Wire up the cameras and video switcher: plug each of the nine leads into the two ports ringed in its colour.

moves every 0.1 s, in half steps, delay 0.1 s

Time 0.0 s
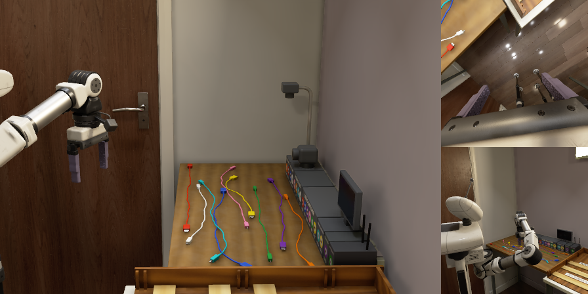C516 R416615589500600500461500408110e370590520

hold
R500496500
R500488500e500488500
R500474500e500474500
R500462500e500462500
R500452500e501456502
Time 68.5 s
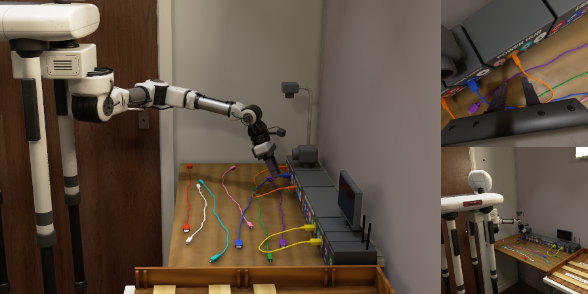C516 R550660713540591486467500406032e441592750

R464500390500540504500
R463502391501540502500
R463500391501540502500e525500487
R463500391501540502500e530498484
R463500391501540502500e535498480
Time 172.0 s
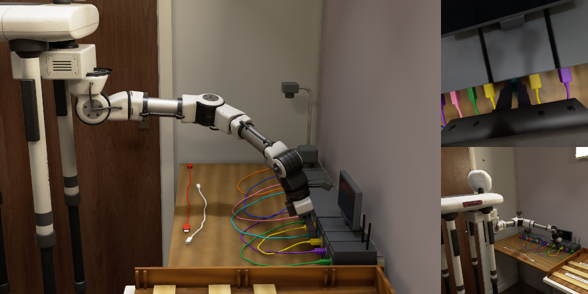C516 R566669613536593501502500400012e491593682

R507500500501500497500e500494500
R503500501500500500510e500490500
R500500500500500500508
hold
hold
R500498500
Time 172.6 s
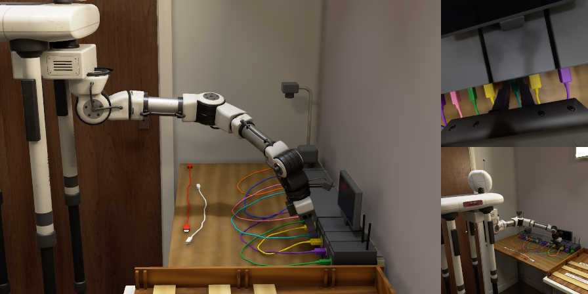C516 R567669613535594501502500400022e492592682

R494484501
R486466504500498500500
R471458525500490500500
R454460550499480498504
R442474577499470498500e480464577
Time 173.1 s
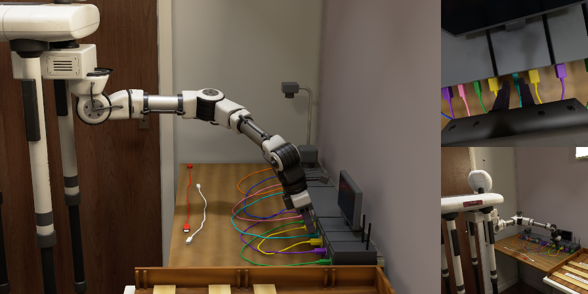C516 R563664615536593502505500400020e491588686

R436488590500464500500e475470577
R435498595502462499500e469476578
R434500598502460499500e464484579
R432500599502460499500e463484573
R432500599500460500500e459484570
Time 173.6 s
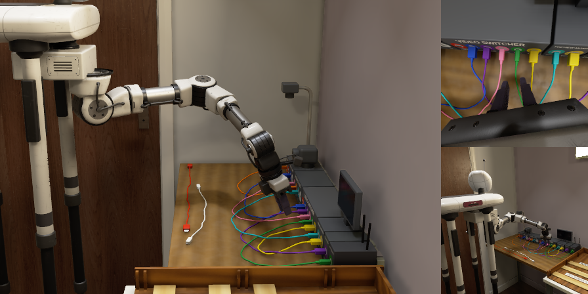C516 R547660638535593513536500407024e484581707

R434502598500460500500e455488571
R434502598502460499500e453492567
R433502596503462501500e450492564
R431502597503462501500e445486563
R431500597502460499500e441488560
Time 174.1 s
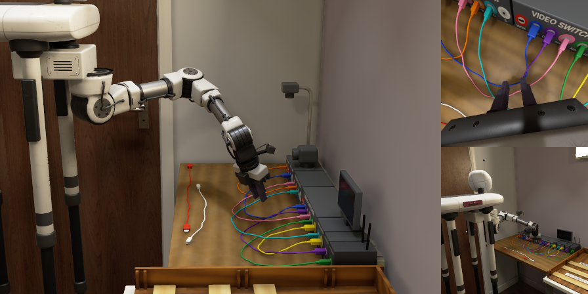C516 R530660664529592526566500425024e472578726

R430500596502460499500e437488558
R433500596503462501500e435490555
R432502595503462501500e431492552
R432502595503462501500e428492550
R432502595502462499500e424490545
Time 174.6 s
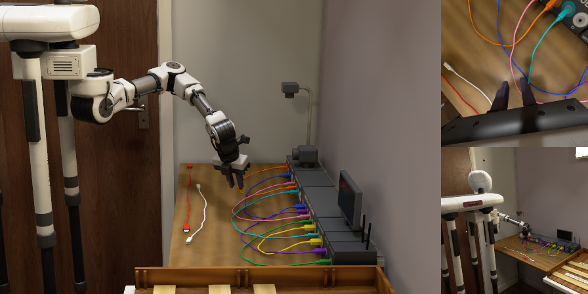C516 R512660690519591536588500453024e455575741

R432506595502460499500e422492542
R432510595503460501500e422494537
R431512593503462501500e422498530
R432516592503464501500e418498530
R435518588501464502500e425502523
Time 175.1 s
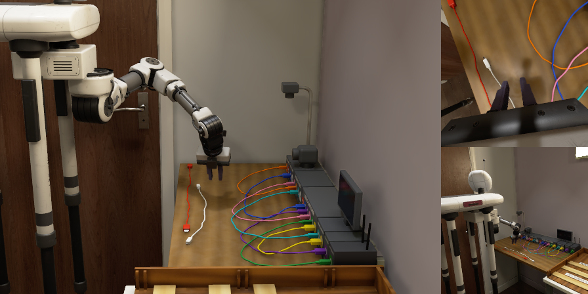C516 R495662715506591542599500486024e434573752

R441520579501466502500e433502518
R454518559503476501500
R471510540503484501500
R486504518
R494502506
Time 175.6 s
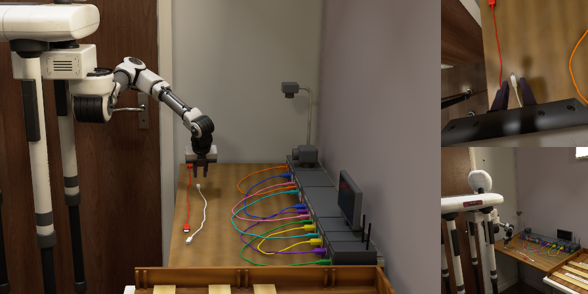C516 R482666734495590543599500512024e418574757

R500500500500500500500
hold
hold
hold
R500516500500498500500
R499532498
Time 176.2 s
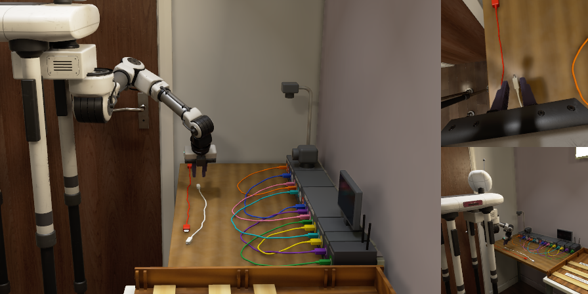C516 R481666734494590543599500513024e418574757

R498544497
R500546496e514526500
R501540497e512522500
R500528500e509514499
R500514500
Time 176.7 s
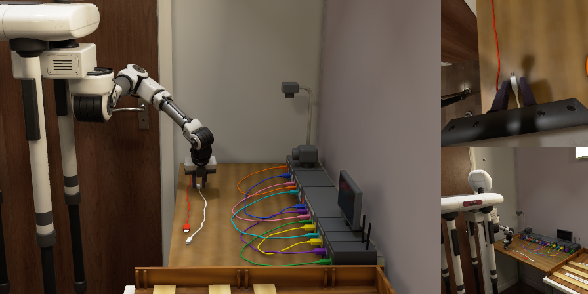C516 R481677734494590543599500514024e421581757

R500506500500500500476
hold
hold
hold
R498506501
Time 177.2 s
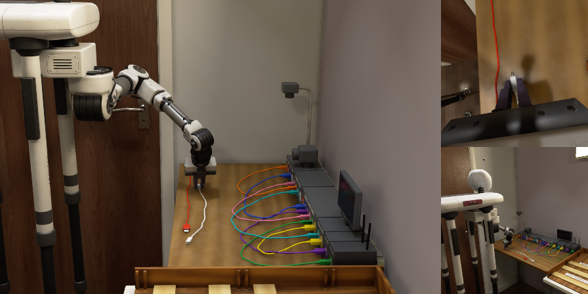C516 R481677734494590543599500514012e421581757

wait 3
R498488501
R503468501500502500500
R520448502500514500500
R538440500500524500500e502454496
R550452501500532500500e510460494
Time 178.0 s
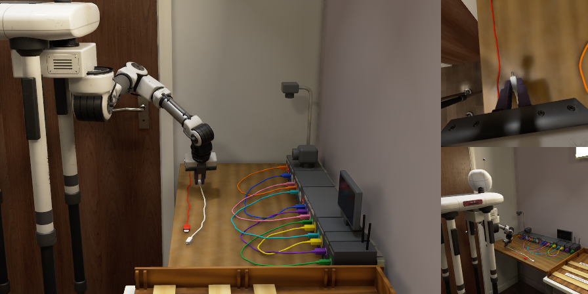C516 R483671734496590543600500510012e420578757

R558470502500538500500e513472494
R560482502500540500500e516482495
R559484501500540500500e517488494
R559486501500540500500e511486495
R559488501500540500500e511488495
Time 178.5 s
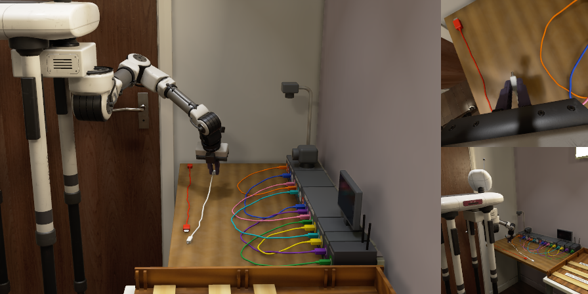C516 R497663734510590542597501477012e424571755

R558490499500540500500e510490496
R558492499499540498500e511492495
R557494500499540498500
R557494500500540500500
R558496499502538499500
